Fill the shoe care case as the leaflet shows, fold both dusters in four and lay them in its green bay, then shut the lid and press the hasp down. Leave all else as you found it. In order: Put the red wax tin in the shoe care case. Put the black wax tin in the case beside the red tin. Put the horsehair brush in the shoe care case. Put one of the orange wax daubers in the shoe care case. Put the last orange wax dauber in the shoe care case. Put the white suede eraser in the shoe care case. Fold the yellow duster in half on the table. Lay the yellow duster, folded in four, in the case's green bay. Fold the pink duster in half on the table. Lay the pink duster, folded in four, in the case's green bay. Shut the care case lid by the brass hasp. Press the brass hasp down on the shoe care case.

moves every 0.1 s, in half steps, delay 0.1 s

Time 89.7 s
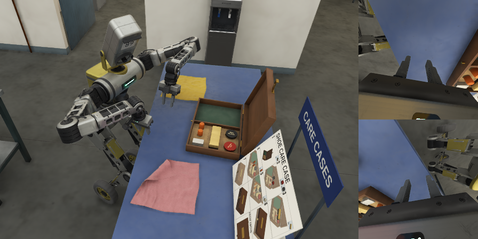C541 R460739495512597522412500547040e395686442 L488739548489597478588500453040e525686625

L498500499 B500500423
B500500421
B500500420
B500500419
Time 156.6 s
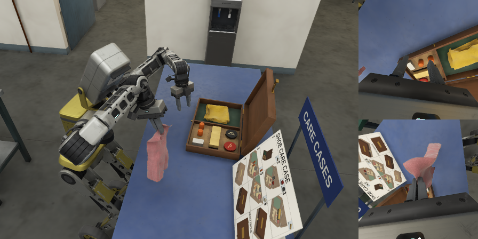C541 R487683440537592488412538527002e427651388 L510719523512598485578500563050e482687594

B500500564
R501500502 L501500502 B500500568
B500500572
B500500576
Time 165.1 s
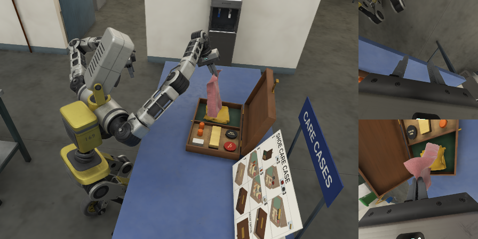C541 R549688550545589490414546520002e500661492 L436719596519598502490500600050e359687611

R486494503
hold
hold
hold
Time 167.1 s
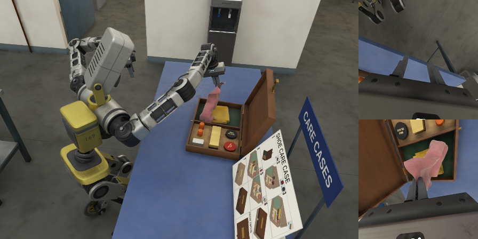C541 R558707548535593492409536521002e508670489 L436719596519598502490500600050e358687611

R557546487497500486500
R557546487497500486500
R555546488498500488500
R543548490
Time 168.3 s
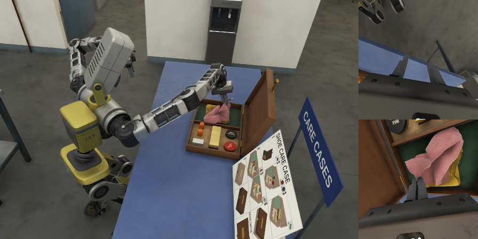C541 R570731545533594492408534521002e514682488 L436719596519598502490500600050e359687611

hold
R496488500499500497500
R490472502498500495500
R483450504499500493500
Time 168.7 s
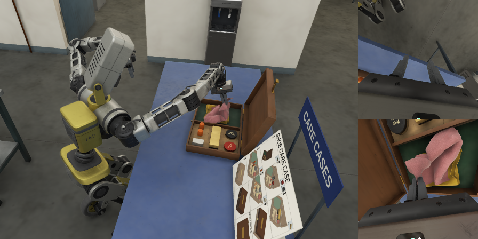C541 R569729546534594492409535520002e514681488 L436719596519598502490500600050e359687611

R476430505498500490500
R472416505498500488500e479452498
R471412507498500488500e473450502
R471412507497500488500
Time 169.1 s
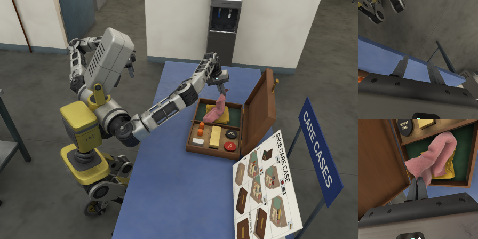C541 R564713547541591491412542520002e511673487 L436719596519598502490500600050e359687611

R469412506497500488500
R466416508498500490500
R462422512499500493500
R454442517
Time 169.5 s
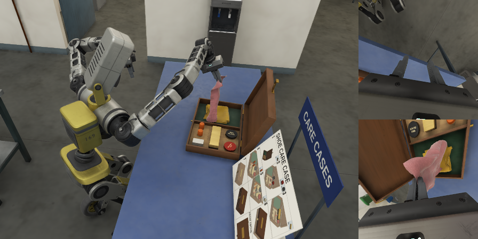C541 R555692549549586489416550519002e503663490 L436719596519598502490500600050e359687611

R448462520499500502500
R458478517500500504500
R471488512502500505500
R485494505
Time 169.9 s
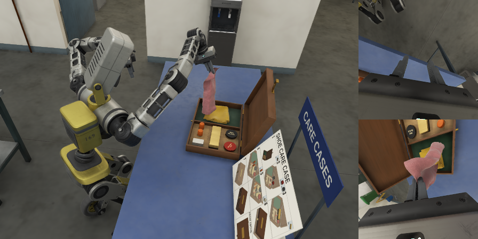C541 R546686552548587489415549518002e499661493 L436719596519598502490500600050e358687611

hold
hold
hold
hold
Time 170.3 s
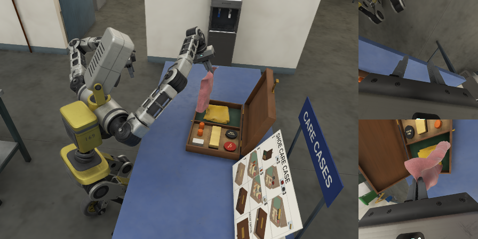C541 R545686553547588490414548519002e499660493 L436719596519598502490500600050e358687611

hold
hold
hold
hold
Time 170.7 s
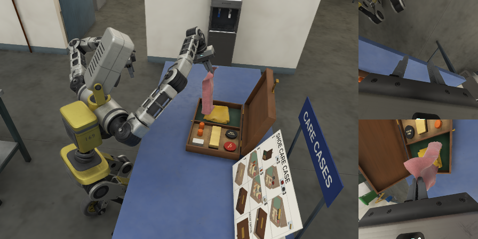C541 R545686553547588490414548519002e499660493 L436719596519598502490500600050e358687611

R500502500
R504512500500500504500
R507526499502500512500e506508500
R512544497505500519500
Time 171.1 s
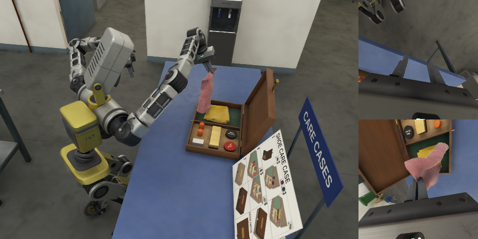C541 R546689552543590490412544519002e499661493 L436719596519598502490500600050e358687611

R519556497506500522500
R529560493504500517500
R538558492
R548552490500500496500
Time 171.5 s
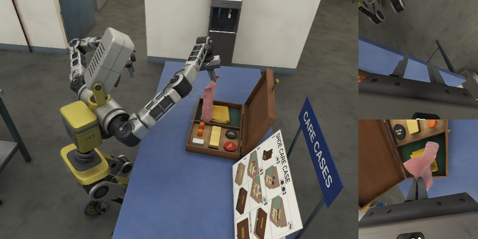C541 R552701551532594493408533520002e505668492 L436719596519598502490500600050e358687611

R555550488498500490500
R557548487497500488500
R557548487497500486500
R557546487497500486500e513518495
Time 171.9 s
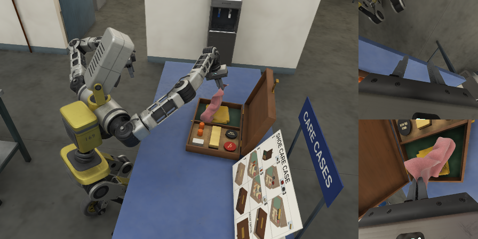C541 R563711549539592491410540519002e509672491 L436719596519598502490500600050e358687611

R557546487499500487500e513520499
R553546488498500488500e513526501
R543548490499500493500e510528502
R510548498501500507500
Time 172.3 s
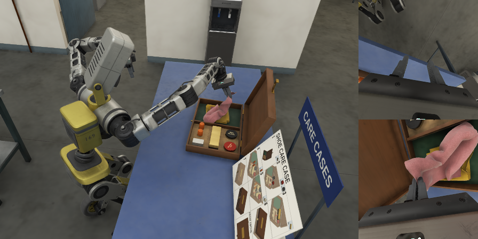C541 R575721546547588489414548518002e512677490 L436719596519598502490500600050e358687611

R474544506505502519500
R464532509506502522500
R472522505504500517500
R486510503502500510500
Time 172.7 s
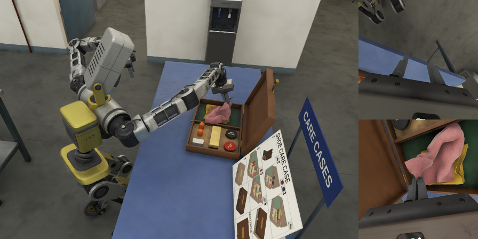C541 R571730547536593492409537520002e513682490 L436719596519598502490500600050e358687611

hold
hold
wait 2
R492508499500502504500
R483518499501504509500
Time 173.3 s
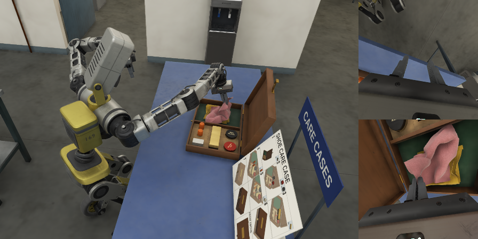C541 R570731547533594493408534521002e513682490 L436719596519598502490500600050e358687611

R473534497504506517500
R465544496505510524500
R463550495507512525500
R467550497508510523500
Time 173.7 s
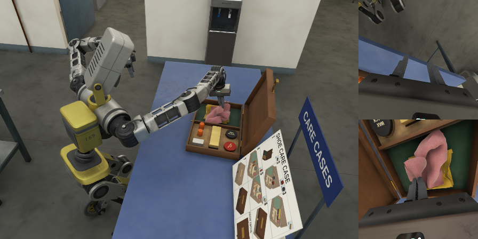C541 R564737547522597493406523526002e515685488 L436719596519598502490500600050e358687611

R480546496505508515500
R493544497501504507500
R498534499e503510499
R501524498502500501515
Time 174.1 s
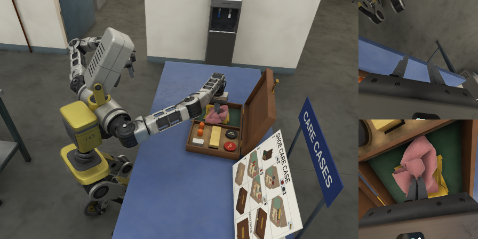C541 R559748546510599496406511532002e518690486 L436719596519598502490500600050e358687611

R502512501
hold
hold
R500500500
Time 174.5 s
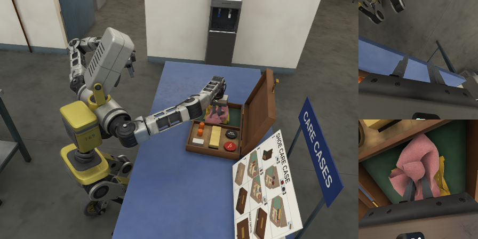C541 R560751546510599497406510532017e518691486 L436719596519598502490500600050e358686611

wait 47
R497500501500500500504
R488500503
R477500508
R462500512
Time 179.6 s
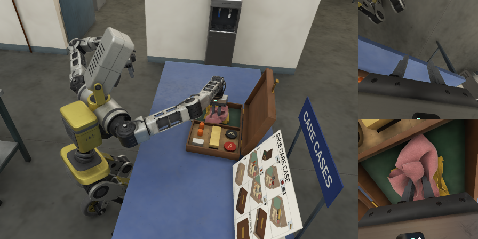C541 R559751546510599497406510532021e518691485 L436719596519598502490500600050e358686611

R452500517
R449498518
R454492516
R472470510e493476501
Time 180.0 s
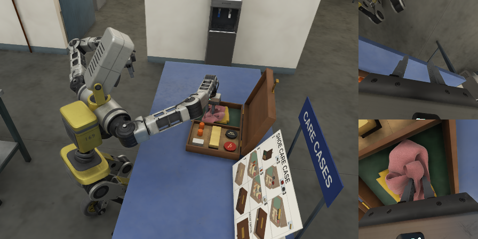C541 R549751549510599497406510532021e518689484 L436719596519598502490500600050e358686611

R492448503498500499519
R514438497497496497500
R534438492498490495500
R549440488498488490500
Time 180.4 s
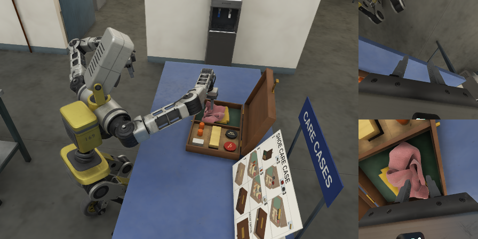C541 R547741551511599496406512531040e516684485 L436719596519598502490500600050e358687611

R553446488496488490500
R542458492497490492500
R526474496499492493500
R512490497
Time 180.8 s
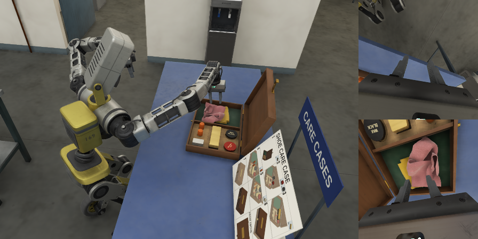C541 R557730548518598495404518522040e515681487 L436719596519598502490500600050e359687611

hold
hold
R500500500
hold
R500500500
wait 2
R489506500501502503497
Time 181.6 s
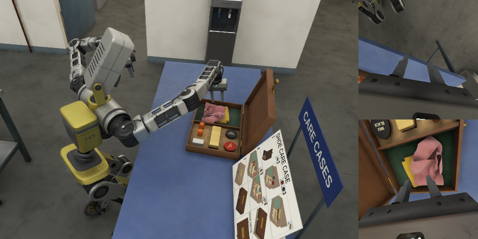C541 R558728548520598495404520521040e514680487 L436719596519598502490500600050e359687611

R474516500502502505500
R456526501502500505500e507492477
R444534500501500507500
R451538499502500510500
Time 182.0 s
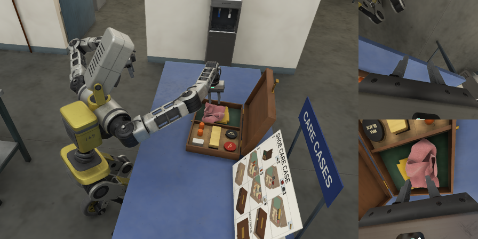C541 R553732548517598496404518521037e516680484 L436719596519598502490500600050e358687611

R465542500503500512500
R480544500502500516500
R494544500504500517500
R500538500505500515500
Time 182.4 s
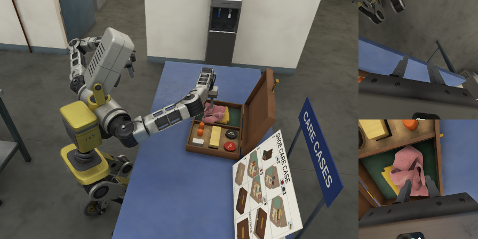C541 R545741548508600498403509522037e518683481 L436719596519598502490500600050e358687611

R500530500502500512500
R500518500
R500506500501500503500
R500500500
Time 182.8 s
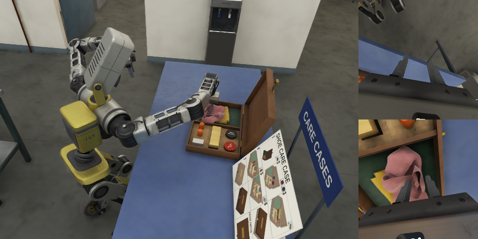C541 R545747548500600500402500522037e519688481 L436719596519598502490500600050e358687611

hold
R500498500500500500462
hold
hold
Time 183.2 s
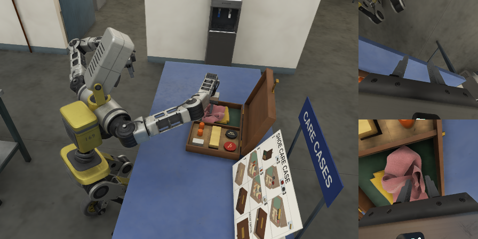C541 R545747548499600500402499522020e519688481 L436719596519598502490500600050e358687611

hold
hold
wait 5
R502488501498500495500
R504472500498500490500
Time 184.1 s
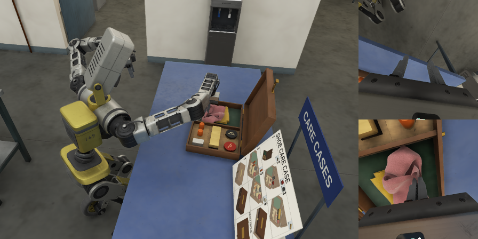C541 R545747548500600500402500522002e519688480 L436719596519598502490500600050e358687611

R507452499497500486500e490464498
R510438498497500481500
R510432498495500481500
R512432497495500481500
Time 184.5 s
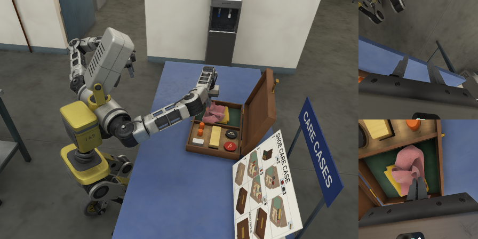C541 R547736547512599498403512522002e517681480 L436719596519598502490500600050e359687611

R514424497496500483500
R514416497497500488500
R516412498497500488500e475460513
R514412497497500486500
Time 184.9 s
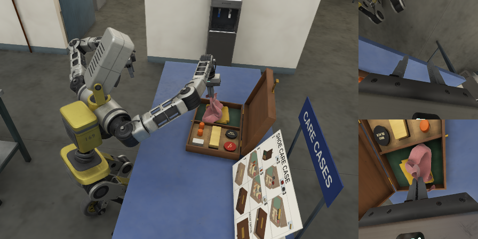C541 R550716547524597495405525521002e513672482 L436719596519598502490500600050e359686611

R510410498496500483500
R507410499494500478500
R500408500493500471500
R496408500492500466500e460454512
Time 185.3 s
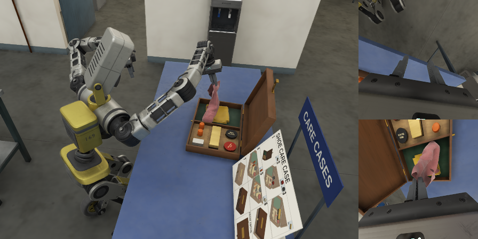C541 R552698546537592492410538520002e508666485 L436719596519598502490500600050e358686611

R493412501493500465500e459456511
R493418501492500466500e463466510
R495438502493500475500e472476510
R499462502495500485500e482486507
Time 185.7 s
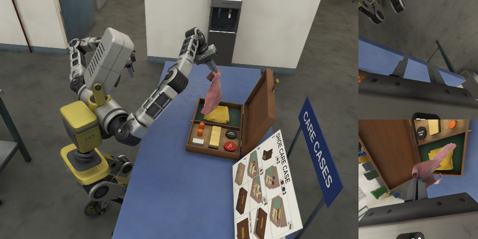C541 R550679547559580487422560517002e499657487 L436719596519598502490500600050e359687611

R500482500499500493500
hold
R500500500
hold
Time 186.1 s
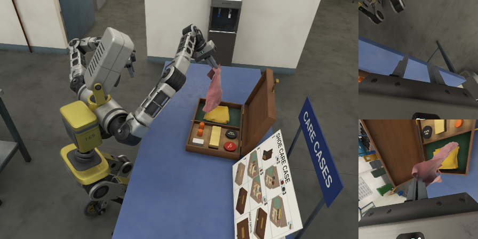C541 R550676547563577486425564517002e497655488 L436719596519598502490500600050e358686611

hold
hold
hold
hold
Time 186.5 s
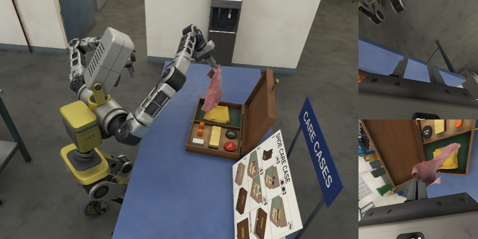C541 R550676547562577486425564517002e497655488 L436719596519598502490500600050e358686611

hold
hold
hold
hold
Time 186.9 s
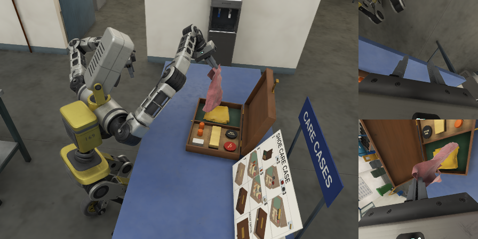C541 R550676547562577486425564517002e497655488 L436719596519598502490500600050e358686611

hold
hold
hold
hold
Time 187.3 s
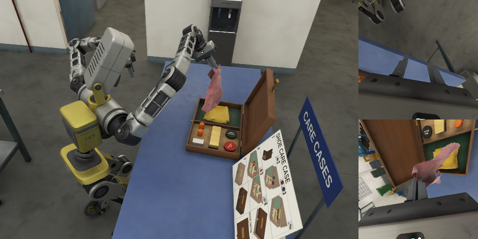C541 R550676547562577486425564517002e497655488 L436719596519598502490500600050e358686611

hold
hold
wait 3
R499500502
R491498505503502503500
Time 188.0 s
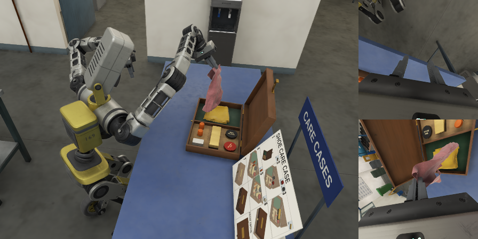C541 R550676547562577486425564517002e497655488 L436719596519598502490500600050e358686611

R482498512508504508500
R473496517512508512500
R470496520518510514500
R467496521520512515500
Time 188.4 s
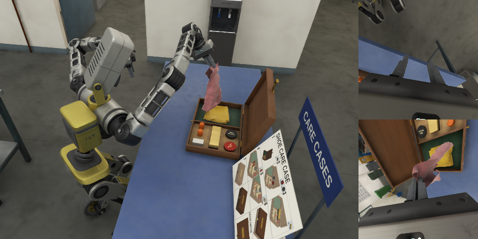C541 R546675549558581488422559523002e496655490 L436719596519598502490500600050e358686611

R467494521520512515500
R467494523522512516500
R467496523522514516500
R467496523522516514500
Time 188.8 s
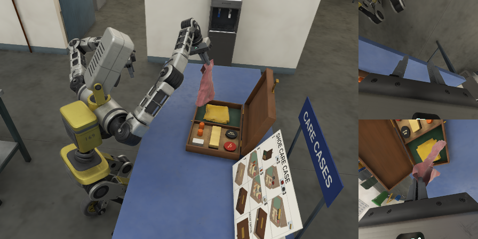C541 R539674554547588497419545538002e494655492 L436719596519598502490500600050e358686611

R467494523525516513500
R465492522526516511500
R465494522527516509500e501488481
R464496524527516509500e500488478
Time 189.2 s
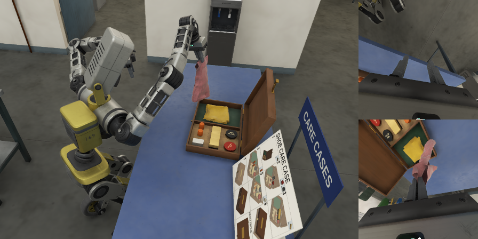C541 R531673559539592508421528555002e494655492 L436719596519598502490500600050e358686611

R465494522527518507500e505490478
R464494524527520507500e507492479
R466494525528520505500e507490477
R472494521524516504500e504492480
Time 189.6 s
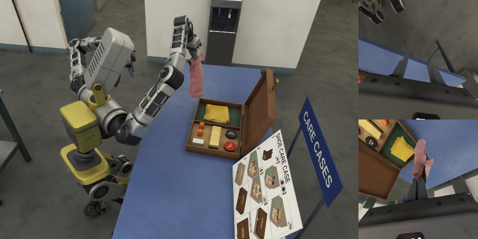C541 R523672564536591522429511569002e495653487 L436719596519598502490500600050e359687611

R479496513516512503500
R489498506508506501500
hold
hold
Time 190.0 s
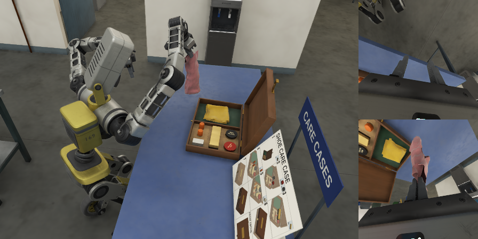C541 R519671567537588531435500576002e495651484 L436719596519598502490500600050e358687611

hold
hold
hold
hold
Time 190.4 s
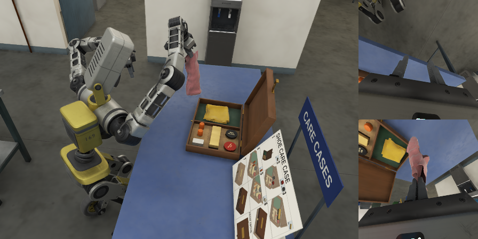C541 R519671567537588531435500576002e495651484 L436719596519598502490500600050e358687611

hold
B500500495
B500500488
B500500479
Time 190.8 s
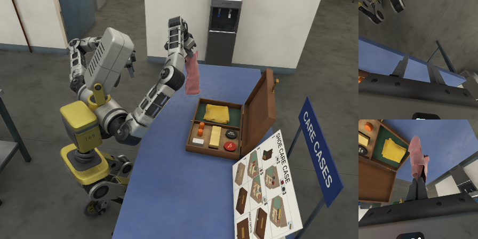C541 R519671567537588530436500577002e495651484 L437719596519598502491500600050e359687611

R503500499 B500500470
R503500499502502501500 L503500499 B500500462
B500500455
R501500498500500500500 B500500448
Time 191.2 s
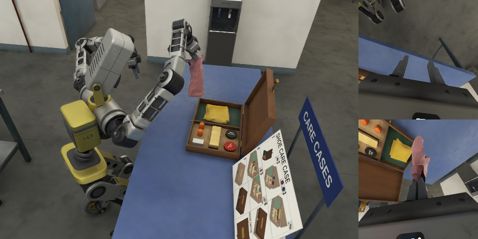C541 R525671556539588527443500582002e495651476 L446719593520598500500500600050e370686614

B500500441
B500500435
B500500431
B500500427
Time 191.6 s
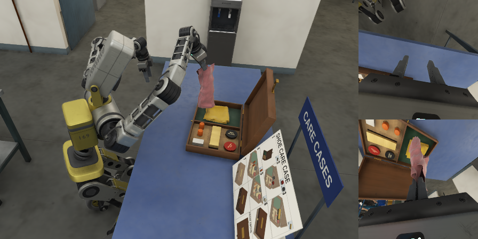C541 R536671530544588519461500592002e489651455 L466719582519598496520500598050e400686619

R500500498 B500500424
B500500421
B500500420
B500500420
